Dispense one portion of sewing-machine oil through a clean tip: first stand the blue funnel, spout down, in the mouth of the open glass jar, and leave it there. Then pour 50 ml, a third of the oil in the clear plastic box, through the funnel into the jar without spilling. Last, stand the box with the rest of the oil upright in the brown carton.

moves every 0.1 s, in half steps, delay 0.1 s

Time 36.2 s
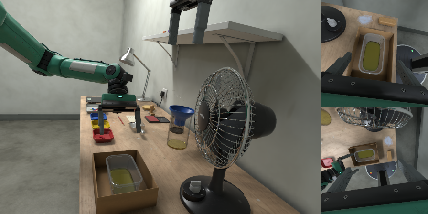C514 R513487367500600500538500408110e516439274 L477559392526574438408500462106e377517460

hold
hold
hold
hold
hold
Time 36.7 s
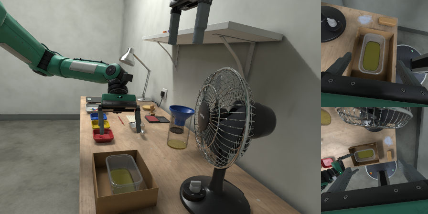C514 R513487367500600500538500408110e516439274 L477559392526574438408500462106e377517460

hold
hold
hold
hold
hold
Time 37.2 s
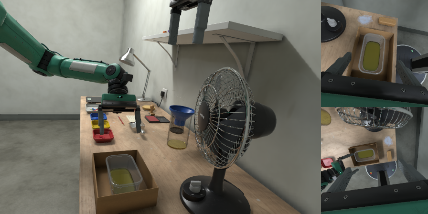C514 R513487367500600500538500408110e516439274 L477559392526574438408500462106e377517460

done
